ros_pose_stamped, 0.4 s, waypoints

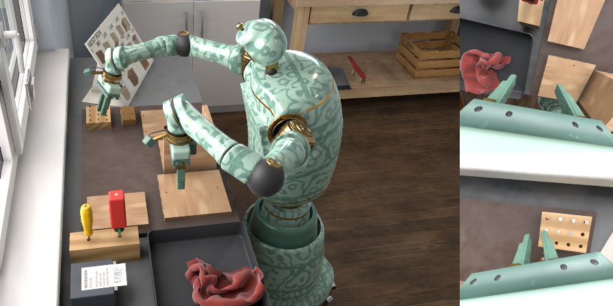R 656 -290 105, 32 12 -94, 34 -94 0, 22. L 440 279 236, 0 0 -100, -1 -100 0, 80. Base. Camera 585 1482 1215, -19 -78 -59, -98 19 6
right_pose: {position: {x: 0.6560, y: -0.2896, z: 0.1046}, orientation: {x: -0.970, y: -0.170, z: -0.172, w: 0.030}}
right_gripper: {position: 0.0220}
left_pose: {position: {x: 0.4404, y: 0.2789, z: 0.2364}, orientation: {x: -1.000, y: 0.006, z: -0.001, w: 0.001}}
left_gripper: {position: 0.0796}
base: {forward: 0.0000, left: 0.0000, turn_left: 0.000}

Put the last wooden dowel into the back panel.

right_pose: {position: {x: 0.6983, y: -0.3072, z: 0.0893}, orientation: {x: -0.983, y: -0.011, z: -0.184, w: 0.010}}
left_pose: {position: {x: 0.4402, y: 0.2791, z: 0.2364}, orientation: {x: -1.000, y: 0.006, z: 0.000, w: 0.000}}
base: {forward: 0.0000, left: -0.0001, turn_left: 0.000}
